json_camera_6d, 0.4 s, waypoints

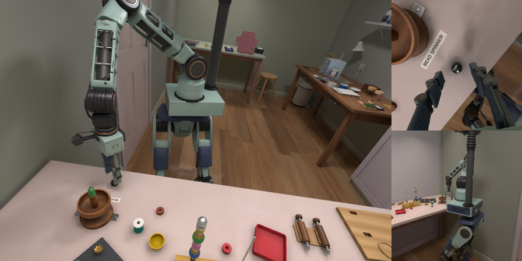R -294 150 704, -13 82 55, -69 -47 55, 54. Base. Camera 1389, 13 -82 -55
{"arm": {"position": [-0.294, 0.150, 0.704], "rotation": [-0.710, 0.312, -0.631, -0.692, -0.473, 0.546], "gripper": 0.054}, "base": [0.000, 0.000, 0.000]}

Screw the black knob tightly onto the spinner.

{"arm": {"position": [-0.297, 0.172, 0.720], "rotation": [-0.710, 0.311, -0.631, -0.692, -0.473, 0.546], "gripper": 0.038}, "base": [0.000, 0.000, 0.000]}
